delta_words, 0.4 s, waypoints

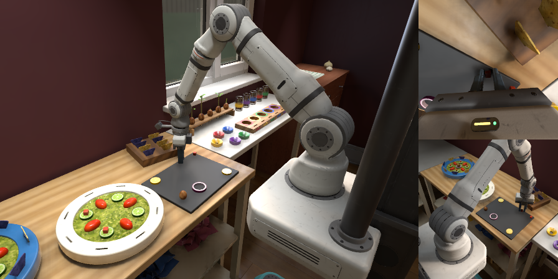R -101 581 955, 0 100 0, 3 0 100, 20. Base. Camera 1406, 1 45 89, 100 -3 0

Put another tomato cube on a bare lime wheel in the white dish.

R right 0 close 10 B500500500
